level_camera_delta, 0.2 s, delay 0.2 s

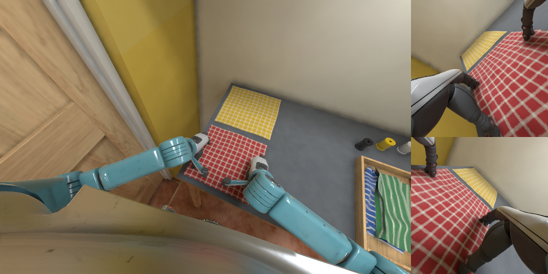R 163 571 195, 1 100 2, 44 -2 90, 96, tips 15 -12 123, 21 105 124, 4 106 125. L -18 571 282, 1 100 2, -43 2 -90, 96, tips 15 12 123, 21 -105 124, 4 -106 125. Base. Camera 1366, 0 85 53, 100 0 0

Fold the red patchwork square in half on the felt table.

R499501498500500500498t500505501i500495501m500496500 L499500497500500500490t500486503i500509502m500505500 B500500500
